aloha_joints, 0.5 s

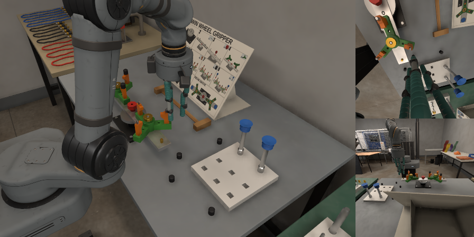R joints 34 -58 9 111 -19 71 -113, 465 33 1020, 1 1 -100, 89 45 1, 32. Torso joints 743. Base. Camera 108 -520 1523, 43 65 -63, 83 -56 0
[0.600, -1.009, 0.151, 1.932, -0.331, 1.234, -1.975, 0.25, 0.743, 0.000, 0.000, 0.000]

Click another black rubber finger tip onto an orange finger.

[0.771, -1.135, 0.398, 2.114, -0.183, 0.719, -1.919, 0.25, 0.743, 0.000, 0.000, 0.000]
